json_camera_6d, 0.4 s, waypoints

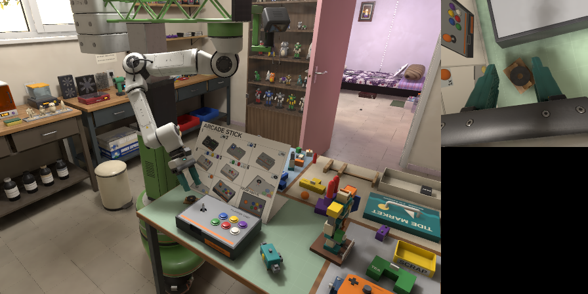R -113 152 1083, 41 91 5, -65 33 -68, 48. Base. Camera 686, -1 -90 -43
{"arm": {"position": [-0.113, 0.152, 1.083], "rotation": [0.640, -0.244, -0.729, -0.651, 0.332, -0.683], "gripper": 0.048}, "base": [0.000, 0.000, 0.000]}

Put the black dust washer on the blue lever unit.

{"arm": {"position": [-0.115, 0.198, 1.103], "rotation": [0.640, -0.244, -0.729, -0.651, 0.331, -0.683], "gripper": 0.048}, "base": [0.000, 0.000, 0.000]}
